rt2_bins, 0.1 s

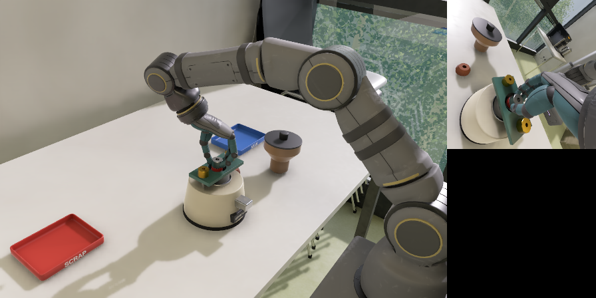R 470 -7 874, 0 0 -100, -84 -54 0, 15, tips 13 25 104, 19 54 105, 4 51 105. Base. Camera 27 594 1334, 50 -71 -50, -79 -61 6

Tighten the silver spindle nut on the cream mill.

0 128 128 129 128 128 145 210 128 125 128 128 130 128 128 130 128 128 128 128
